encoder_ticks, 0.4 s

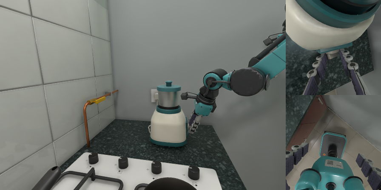R joints -33 7 91 0 90 33, 424 80 300, 0 0 -100, 0 -100 0, 116. L joints 29 20 137 10 64 37, 539 412 79, 46 7 -88, 83 -38 40, 34. Torso joints 175. Camera -31 744 361, 96 -18 -20, -19 -98 -3
1669,2125,3084,2047,3072,2427,116,2377,2276,3604,2167,2776,2471,34,175

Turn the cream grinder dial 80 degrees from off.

1669,2124,3084,2047,3072,2427,116,2291,2324,3520,1968,2913,2561,0,175
